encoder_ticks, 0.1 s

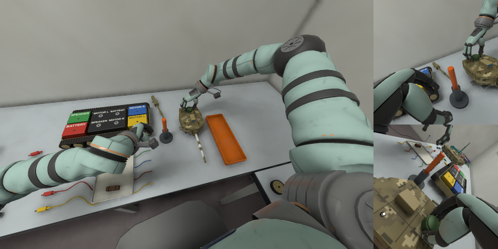R joints 108 58 -130 74 -18 54 67, 568 -240 864, 0 0 -100, 11 99 0, 26, tips 13 18 105, 18 56 105, 3 56 105. L joints 66 37 -61 132 60 -108 139, 419 -27 926, 7 -45 -89, -100 -2 -7, 46, tips 12 -10 104, 18 -69 105, 3 -69 105. Torso joints 207. Base. Head -22 43. Camera 157 -33 1321, 55 -27 -79, -37 -93 6
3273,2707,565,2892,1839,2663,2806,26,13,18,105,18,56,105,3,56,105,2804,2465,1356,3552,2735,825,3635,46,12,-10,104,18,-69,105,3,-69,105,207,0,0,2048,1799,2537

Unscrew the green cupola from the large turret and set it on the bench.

3229,2642,600,2749,1723,2911,2578,10,13,32,101,17,47,102,3,52,103,2804,2465,1356,3552,2735,824,3636,46,12,-10,104,18,-69,105,3,-69,105,207,0,0,2048,1799,2537
